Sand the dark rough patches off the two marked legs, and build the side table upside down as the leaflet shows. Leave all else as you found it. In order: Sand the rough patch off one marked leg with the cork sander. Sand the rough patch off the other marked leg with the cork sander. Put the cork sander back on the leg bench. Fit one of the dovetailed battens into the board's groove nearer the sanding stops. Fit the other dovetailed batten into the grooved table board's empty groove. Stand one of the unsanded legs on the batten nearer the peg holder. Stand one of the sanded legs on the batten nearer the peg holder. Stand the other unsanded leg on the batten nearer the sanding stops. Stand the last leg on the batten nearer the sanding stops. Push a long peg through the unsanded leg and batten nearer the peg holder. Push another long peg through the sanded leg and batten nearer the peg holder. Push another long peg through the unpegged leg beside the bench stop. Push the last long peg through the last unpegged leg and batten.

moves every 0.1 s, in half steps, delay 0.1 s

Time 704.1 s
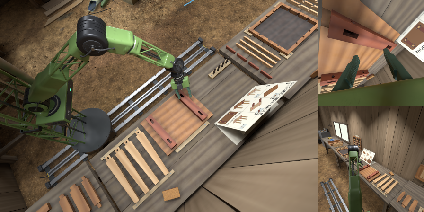C567 R513760366523584451595470494065e416627385

R485482503507532488500
R483484504507534488500
R485486503510534489500
R485486503510532489500
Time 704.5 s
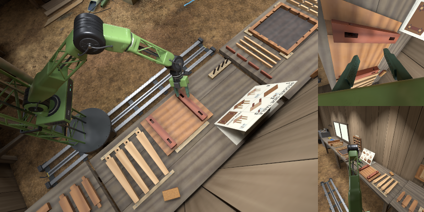C567 R510756367519585451587463469065e414624386

R482486502507532488500
R482486502507532488500
R484486501507532488500
R484486501508532490500
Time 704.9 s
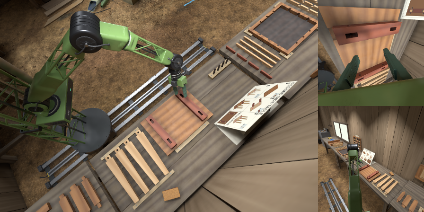C567 R506753367515587452573458447065e412621386

R484488501508530490500
R486490500506524491500
R491494501504518495500
R496496501502512496500
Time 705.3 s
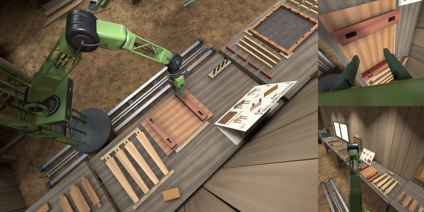C567 R503750368511588454558456431065e410619385

R497498499
hold
hold
hold
B500500499
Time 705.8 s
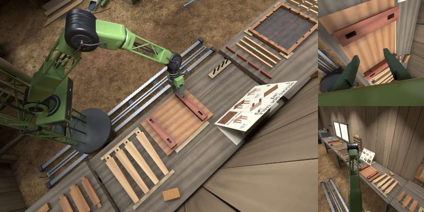C567 R502750368511588454554456428065e409618385

B503502495
B507504489
B511507483
B514510478
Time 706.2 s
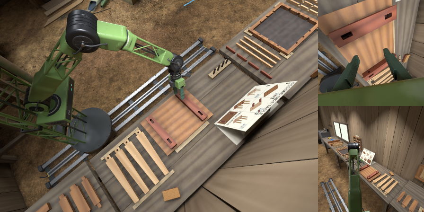C567 R504750363510588454553456427065e411618383

B518512472
B521515467
B524518462
B528521457
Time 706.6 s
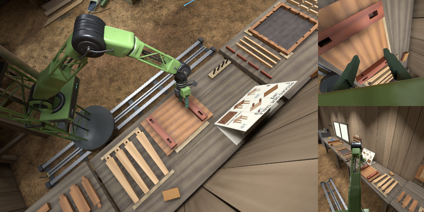C567 R511750348505588453546456423065e419618376

B531526452
B533530448
B535534445
B537538441
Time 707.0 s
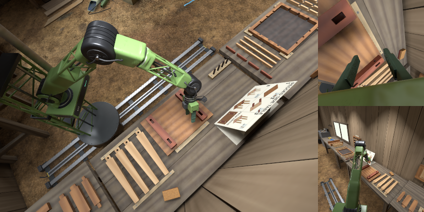C567 R519750323498588453534456417065e431618366

B538543438
B538548435
B538552432
B536556430
